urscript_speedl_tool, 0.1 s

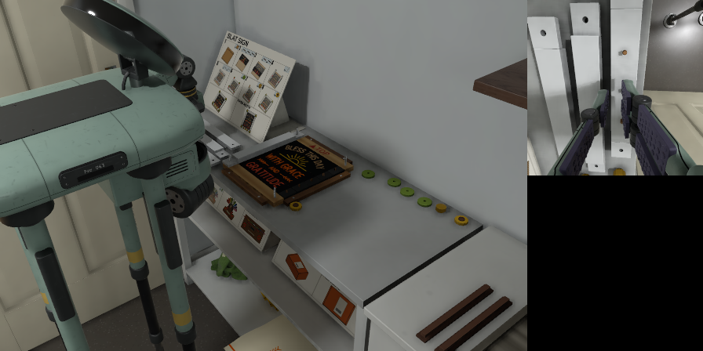R -261 791 1465, 6 100 4, -81 8 -58, 15. Base. Camera 848, -3 55 84, 100 5 0

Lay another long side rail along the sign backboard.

speedl(in_tool([0.002, -0.001, 0.067, 0.00, 0.00, 0.00]), a=5)
rq_move(222)
set_base([0.000, 0.000, 0.00])
